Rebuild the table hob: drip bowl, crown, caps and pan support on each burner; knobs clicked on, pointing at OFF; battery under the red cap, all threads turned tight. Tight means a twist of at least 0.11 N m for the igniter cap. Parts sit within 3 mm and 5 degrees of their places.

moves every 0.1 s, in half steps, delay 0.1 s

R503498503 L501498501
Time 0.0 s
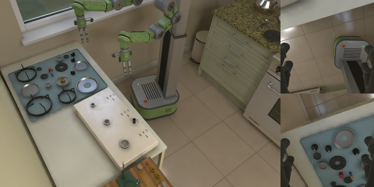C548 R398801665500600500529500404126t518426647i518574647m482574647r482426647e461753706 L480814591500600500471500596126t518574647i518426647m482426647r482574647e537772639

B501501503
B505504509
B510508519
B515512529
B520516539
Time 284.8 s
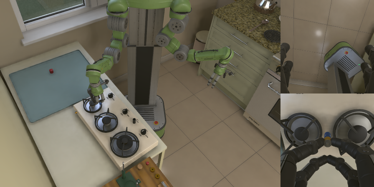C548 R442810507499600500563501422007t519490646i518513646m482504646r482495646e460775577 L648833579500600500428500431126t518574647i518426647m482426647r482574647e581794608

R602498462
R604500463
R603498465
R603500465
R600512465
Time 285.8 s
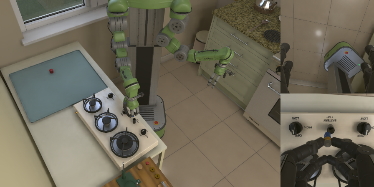C548 R493818489499600501563501422007t519490646i518513646m482504646r482495646e479781560 L649833579500600500428500431126t518574647i518426647m482426647r482574647e581794608

hold
hold
hold
R497500501
R496502500
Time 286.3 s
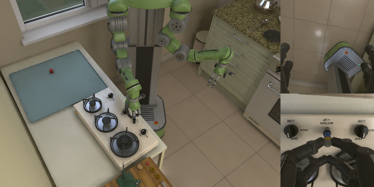C548 R494819488500600500563500422007t519490646i518513646m482504646r482495646e480783559 L648833579500600500428500431126t518574647i518426647m482426647r482574647e581794608

R496508500
R495510502
R495510502e499504502
R497508501499500502500e501500503
R499504502e502498501
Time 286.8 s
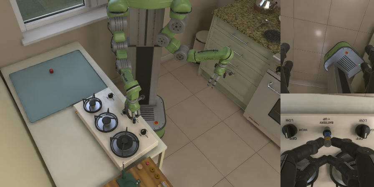C548 R494821488500600500563500422007t519490646i518513646m482504646r482495646e479784560 L649833579500600500428500431126t518574647i518426647m482426647r482574647e581794608

Re501496503
hold
hold
hold
hold
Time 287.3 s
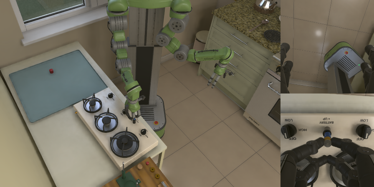C548 R494822488499600499563500422007t519490646i518513646m482504646r482495646e479784560 L649833579500600500428500431126t518574647i518426647m482426647r482574647e581793608

hold
hold
R496498503
hold
R496500503
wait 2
R498498504
R500500504
R501504503
R499508502
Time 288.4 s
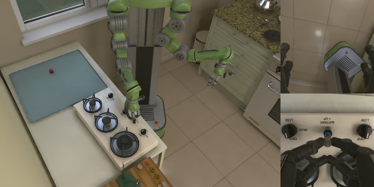C548 R494822488499600499563500422007t519490646i518513646m482504646r482495646e479784560 L649833579500600500428500431126t518574647i518426647m482426647r482574647e581793608

R499506502
hold
hold
hold
R496512503
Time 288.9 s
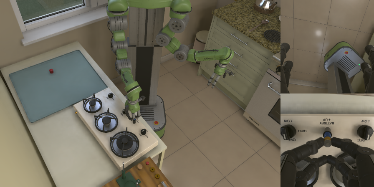C548 R494823488499600499563500422007t519490646i518513646m482504646r482495646e479785560 L649833579500600500428500431126t518574647i518426647m482426647r482574647e581793608

R496524500
R497528501
R497526501
R499522502
R499516502
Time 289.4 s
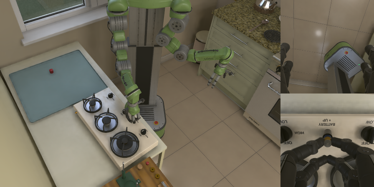C548 R494830488499600500563501422007t519490646i518513646m482504646r482495646e479788561 L649833579500600500428500431126t518574647i518426647m482426647r482574647e581793608

R498508504
hold
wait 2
Rt500512494i500482492m500483491r500517491
Rt500501500i500499500m500499500r500501500
Rt500499500i500501500m500501500r500499500
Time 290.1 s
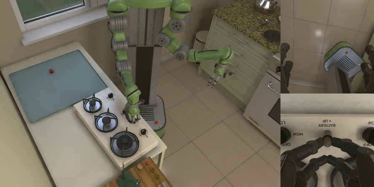C548 R494831488499600499563500422008t519489646i518513646m482505646r482494646e479789561 L649833579500600500428500431126t518574647i518426647m482426647r482574647e581793608

Rt500499500i500502500m500501500r500499500
Rt500499499i500501499m500501499r500499499
Rt500498499i500502499m500502499r500498499
Rt500491500i500509500m500512500r500488500
Ri500509501m500513501
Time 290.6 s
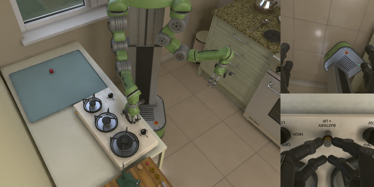C548 R494832488499600500563500422014t519486646i518516645m482508646r482491645e479789561 L649833579500600500428500431126t518574647i518426647m482426647r482574647e581793608

Rt500495501i500505501r500490501
Ri500500501
hold
Ri500498500m500501500
Rm500501500
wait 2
R494470504
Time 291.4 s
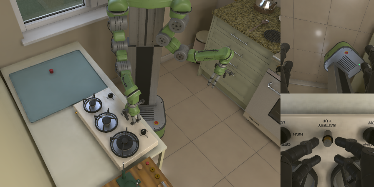C548 R494831488499600499563500422026t519479647i518521646m482521647r482480646e479789561 L649833579500600500428500431126t518574647i518426647m482426647r482574647e581793608

R485442508500498500500
R457438523500492500500
R424452540500484500500
R405470551501480498500
R399486554501480498500
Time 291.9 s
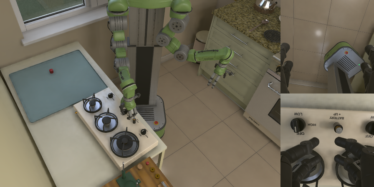C548 R485820492499600499567500426026t519479647i518521646m482521647r482480646e475784565 L649833579500600500428500431126t518574647i518426647m482426647r482574647e581793608

R396496555502480501500
R397500553502478501500
R399502554502476501500
R399502554502476501500
R396500555501476503500
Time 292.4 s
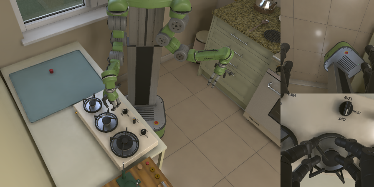C548 R459818506500600498580499440026t519479647i518521646m482521647r482480646e466783579 L648833579500600500428500431126t518574647i518426647m482426647r482574647e581793608

R396500555502474501500
R396500555502474501500
R397502553502474501500e478500522
R399502554501474503500e478504516
R400502557501474503500e478504513
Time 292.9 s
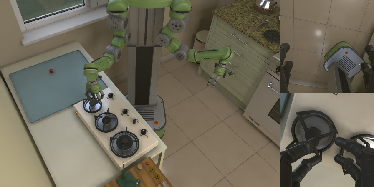C548 R431818520501600499592499460026t519479647i518521646m482521647r482480646e459781588 L648833579500600500428500431126t518574647i518426647m482426647r482574647e581794608

R402500560502474501500e477500515
R405500564502474501500e476500512
R410504571501474503500
R416510578501472503500
R422516584502472501500e485508521
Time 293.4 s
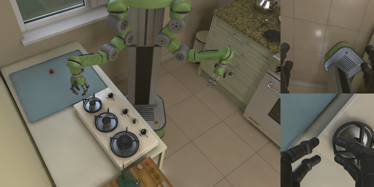C548 R406819536500600499599499483026t519479647i518521646m482521647r482480646e453781592 L648833579500600500428500431126t518574647i518426647m482426647r482574647e581794608

R425518586502474501500e483510521
R427520587500474500500e483508521
R428520585499474502500
R428520585501474503500
R428520585502474501500
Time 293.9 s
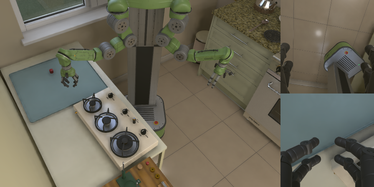C548 R386824559501600499600499508026t519479647i518521646m482521647r482480646e448783597 L648833579500600500428500431126t518574647i518426647m482426647r482574647e581794608

R428520585502474501500
R428520585501474503500
R428520585501474503500
R427520587501476503500
R425520586501476503500
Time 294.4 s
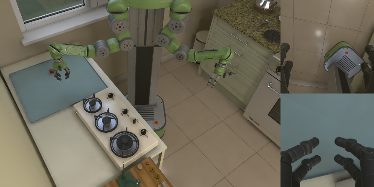C548 R367829581501600500595499532026t519479647i518521646m482521647r482480646e439782602 L648833579500600500428500431126t518574647i518426647m482426647r482574647e581794608

R426520584501476503500
R428520585501478503500
R428520585501478503500
R426518584501480503500
R430518581501480503500
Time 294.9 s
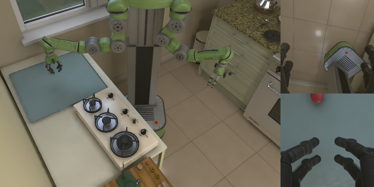C548 R347835604501600500586499551026t519479647i518521646m482521647r482480646e423780608 L648833579500600500428500431126t518574647i518426647m482426647r482574647e581794607

R436516573501482503500
R447512561501486503500
R469506534
R490500511
hold
